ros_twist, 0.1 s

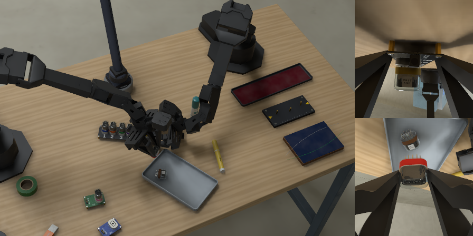R 359 -70 114, 46 27 -85, -53 85 -2, 29. L 243 -13 17, -48 -65 -59, 80 -59 0, 49. Camera 1204 -659 1577, -49 38 -78, 54 84 7

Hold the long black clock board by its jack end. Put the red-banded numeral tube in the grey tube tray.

right_twist: {linear: {x: 0.213, y: 0.135, z: -0.052}, angular: {x: 0.05, y: -0.06, z: -0.27}}
right_gripper: {position: 0.024}
left_twist: {linear: {x: 0.000, y: 0.000, z: 0.000}, angular: {x: 0.00, y: 0.00, z: 0.00}}
left_gripper: {position: 0.044}
